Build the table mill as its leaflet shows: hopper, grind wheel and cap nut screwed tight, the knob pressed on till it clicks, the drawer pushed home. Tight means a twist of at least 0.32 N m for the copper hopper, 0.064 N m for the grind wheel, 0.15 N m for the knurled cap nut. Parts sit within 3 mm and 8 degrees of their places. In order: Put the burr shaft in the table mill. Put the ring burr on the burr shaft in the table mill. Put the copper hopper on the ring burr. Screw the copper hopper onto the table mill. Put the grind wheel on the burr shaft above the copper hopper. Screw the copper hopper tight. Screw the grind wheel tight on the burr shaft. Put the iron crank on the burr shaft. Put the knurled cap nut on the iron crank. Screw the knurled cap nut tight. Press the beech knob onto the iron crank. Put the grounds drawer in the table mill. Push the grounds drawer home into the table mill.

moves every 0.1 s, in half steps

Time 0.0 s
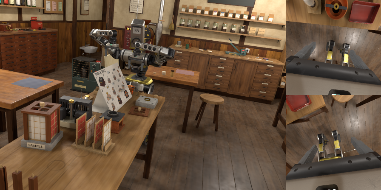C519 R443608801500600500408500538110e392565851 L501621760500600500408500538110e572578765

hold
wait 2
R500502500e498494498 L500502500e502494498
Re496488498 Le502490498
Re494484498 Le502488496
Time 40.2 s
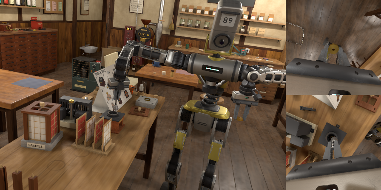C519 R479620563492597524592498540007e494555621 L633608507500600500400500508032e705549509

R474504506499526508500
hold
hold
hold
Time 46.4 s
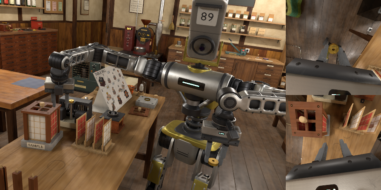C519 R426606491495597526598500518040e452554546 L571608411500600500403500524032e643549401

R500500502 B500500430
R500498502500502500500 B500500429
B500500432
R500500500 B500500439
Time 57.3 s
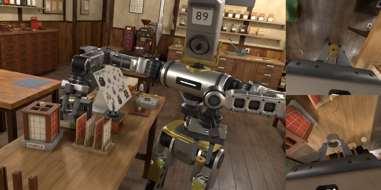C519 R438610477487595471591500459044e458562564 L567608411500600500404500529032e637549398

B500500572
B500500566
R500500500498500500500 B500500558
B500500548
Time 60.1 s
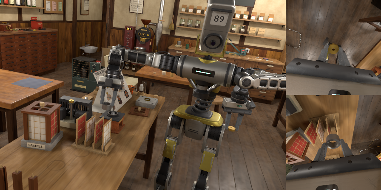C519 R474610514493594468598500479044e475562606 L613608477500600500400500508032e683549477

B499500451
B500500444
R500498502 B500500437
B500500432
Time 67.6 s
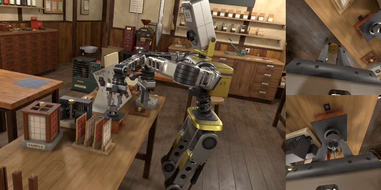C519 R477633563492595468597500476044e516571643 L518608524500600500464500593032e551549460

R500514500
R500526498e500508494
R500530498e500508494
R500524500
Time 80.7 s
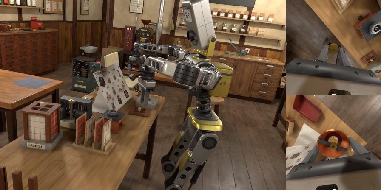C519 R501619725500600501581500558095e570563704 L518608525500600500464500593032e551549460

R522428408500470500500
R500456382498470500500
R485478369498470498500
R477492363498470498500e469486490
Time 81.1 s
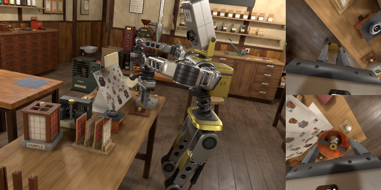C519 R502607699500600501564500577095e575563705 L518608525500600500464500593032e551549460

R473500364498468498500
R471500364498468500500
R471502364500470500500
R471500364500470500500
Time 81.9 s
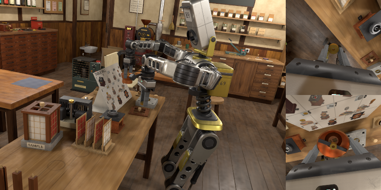C519 R491608646500600501527499596095e546556692 L518608525500600500464500593032e551549460

R473498368500470500500
R473498368500470500500
R473498368498470500500
R475498367498470500500
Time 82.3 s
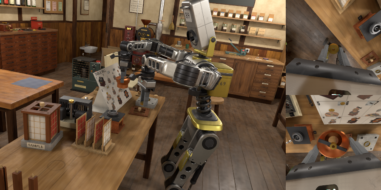C519 R484607614500600500502500600095e529554674 L518608524500600500464500593032e551550460

R477494367500470502500
R479492367500470502500e450490385
R479488367498470500500e462488382
R481484367498470500500
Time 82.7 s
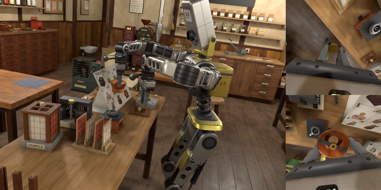C519 R480606585501600500480500598095e518552650 L518608524500600500464500593032e551549460

R485490367500470502500
R488506377500472502500
R492546418498480502500
R496580466498490502500
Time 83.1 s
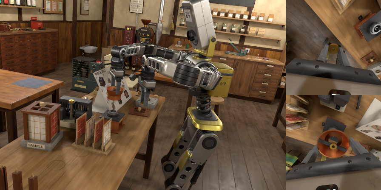C519 R478611563500600500463500593095e516555625 L518608524500600500464500593032e551549460

R496578496500496500500
R498552502500498500500
R500524500
R500508502
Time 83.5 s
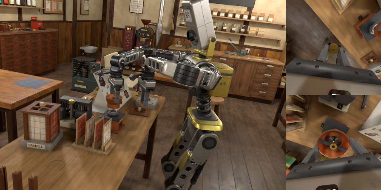C519 R477621563500600500462500593095e515561625 L518608524500600500464500593032e551549460

hold
hold
R500520502
R500542504500502500500
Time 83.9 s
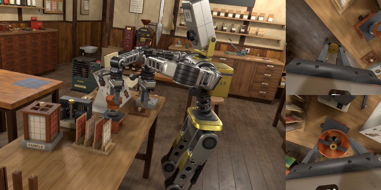C519 R477624564500600500462500593095e515562625 L518608524500600500464500593032e551549460

R500544504
R500534502
R500526500
R500522500
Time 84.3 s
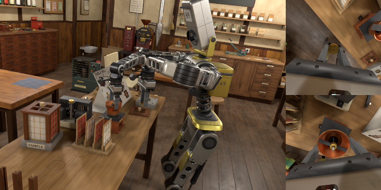C519 R477631564500600500463500593095e515566625 L518608524500600500464500593032e551549460

R500512500
hold
hold
R500506502500548500500
R500506502500598500500
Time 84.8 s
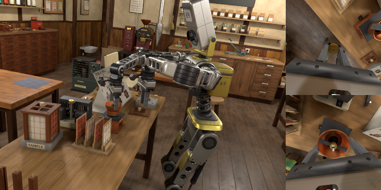C519 R477632564499600500475500597095e515567624 L518608524500600500464500593032e551549460

R500506502500620500500
R500506502500622498500
R500506502500622498500
R500506502500622500500
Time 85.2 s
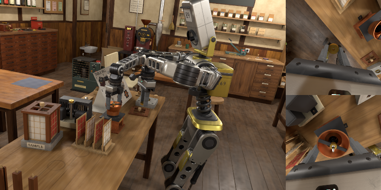C519 R477632564500600500558500581095e515566624 L518608524500600500464500593032e551549460

R500506502500622500500
R500504502500622500500e500494502
R500504504500622500500
R500504504500622500500
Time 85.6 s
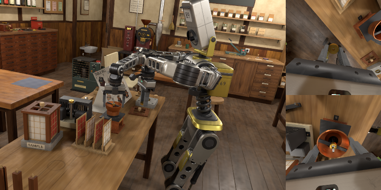C519 R477632563500600500600500506095e515565624 L518608524500600500464500593032e551549460

R500504504500622500500
R500504504500622500500
R500504504500622500500
R500504504500622498500
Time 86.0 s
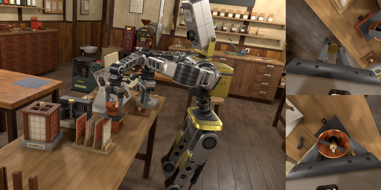C519 R477632564499600499567500426095e515565624 L518608524500600500464500593032e551549460

R502504504500622498500
R502504504500622498500e500492498
R502504504500622498500
R502504502500622498500
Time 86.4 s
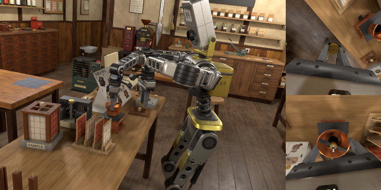C519 R477632564500600500485500401095e515563624 L518608524500600500464500593032e551549460

R502504502500620498500
R502504502500620500500
R502504502500622500500
R502504502500622500500
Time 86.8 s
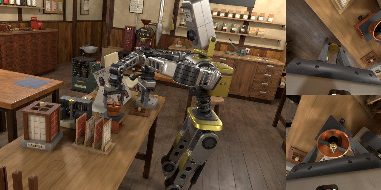C519 R477632564500600500414500450095e515562623 L518608524500600500464500593032e551549460

R502504502500622500500
R502504502500614500500
R502502502500576500500
R500504500500534500515
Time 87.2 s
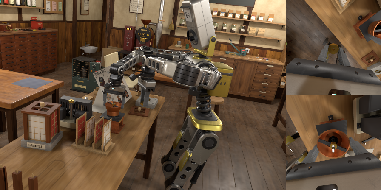C519 R477632564500600500403500523095e515561623 L518608524500600500464500593032e551549460

R500504502500510500500
R500500500
hold
hold
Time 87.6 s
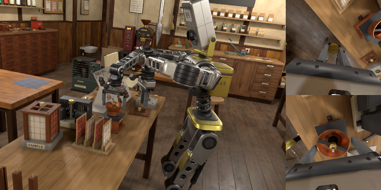C519 R477633564500600500404500527110e515561623 L518608524500600500464500593032e551549460

hold
R500500500500450500500
R500500500500400500500
R500500500500380500500
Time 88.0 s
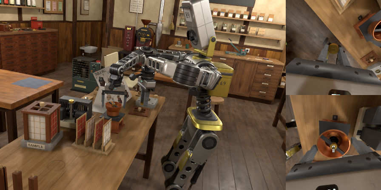C519 R477633564500600500402500481110e515562623 L518608524500600500464500593032e551549460

R500500500500380500500
R500500500500380500500
R500500500500380500500
R498500500500378500500
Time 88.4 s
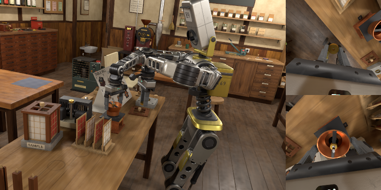C519 R477633564500600500453500412110e515564624 L518608524500600500464500593032e551549460

R500500502500378500500
R500500500500380500500
R500500500500380500500
R500500500500378500500
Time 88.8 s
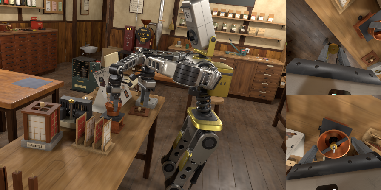C519 R477633564501600500529500404110e515565624 L518608524500600500464500593032e551549460

R500500500500378500500
R500500500498380500500
R500500500498380500500
R500500500500378500500
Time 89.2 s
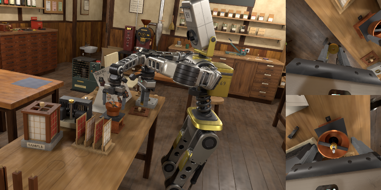C519 R477633564500600500596500473110e515566624 L518608525500600500464500593032e551549460

R500500500500378500500
R500500500500380500500
R500500500500380500500
R500500500500378500500
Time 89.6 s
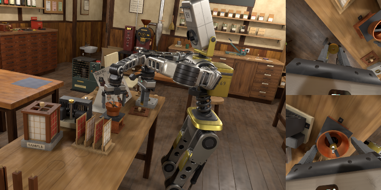C519 R477633564500600500581500558110e515567624 L518608525500600500464500593032e551549460

R500500500500378500500
R500500500500380500500
R500500500500380500500
R500500500500378500500
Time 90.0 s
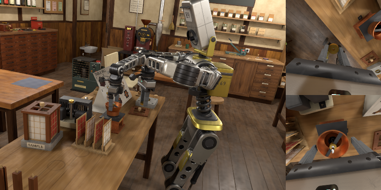C519 R477633564500600500516500599110e515567624 L518608524500600500464500593032e551549460

R500500500500378500500
R500500500500380500500
R500500500500388500493
R500500500500428500500
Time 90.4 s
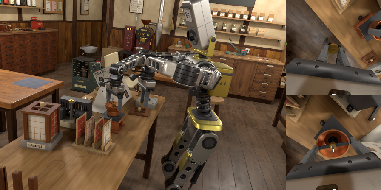C519 R477633564500600500435500576103e515568625 L518608524500600500464500593032e551549460

R500502500500472500493
hold
R500500500500502500493
R500500500500502500500
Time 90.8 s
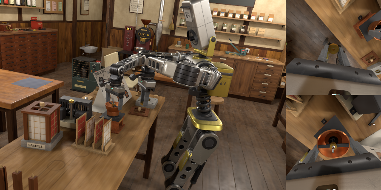C519 R477633564500600500426500568094e515568625 L518608524500600500464500593032e551549460

R498500500500508500500
R498500500500550500500
R498500502500596500493e498490496
R498500502500616500504
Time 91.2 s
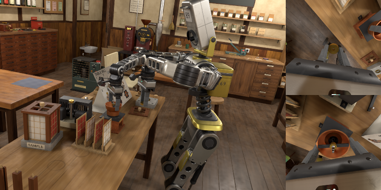C519 R477633564500600500464500593094e515567624 L518608524500600500464500593032e551550460

R498500502500620500500
R498500502500622500500
R498500502500622500500
R498500502500622500500
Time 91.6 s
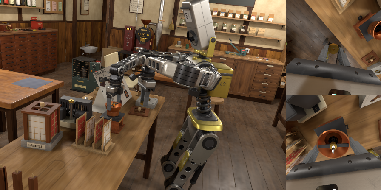C519 R477633564500600500539500592094e515566624 L518608524500600500464500593032e551550460

R498500502500622500500
R498500502500622500500
R498500504500622500500
R500500504500622500500
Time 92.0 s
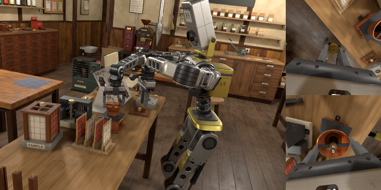C519 R477633563500600500599500516094e515566624 L518608524500600500464500593032e551550460

R500502504500622500500
R500502504500622498500
R500502504500622498500
R500502504500622498500
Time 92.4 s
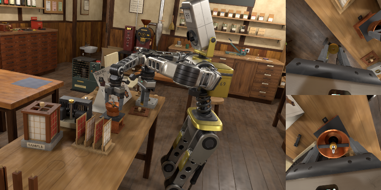C519 R477633564499600500574500433094e515565624 L518608524500600500464500593032e551550460

R500502504500622498500
R502502502500622498500
R502502502500622498500
R502502502500622498500
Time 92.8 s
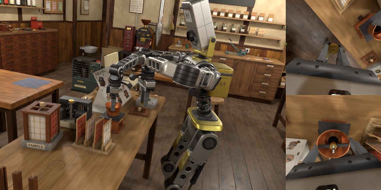C519 R477633564500600500494500400094e515565623 L518608524500600500464500593032e551550460

R502502502498622500500
R502502502500620500500e500488498
R502502502498620500500
R502502500498622500500
